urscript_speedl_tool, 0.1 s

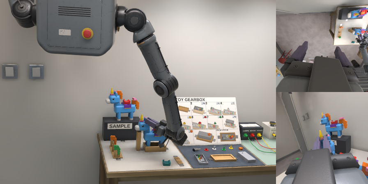R 93 652 1898, -80 -24 55, 56 1 83, 12. L -356 247 1919, 0 100 0, 100 0 -3, 94. Base. Camera 838, 1 25 97, 100 -6 0

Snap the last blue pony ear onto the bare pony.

speedl(in_tool([-0.016, 0.000, -0.005, 0.00, 0.00, 0.00]), a=5) # right
rq_move(254) # right
speedl(in_tool([0.000, 0.000, 0.000, 0.00, 0.00, 0.00]), a=5) # left
rq_move(0) # left
set_base([0.000, 0.000, 0.00])
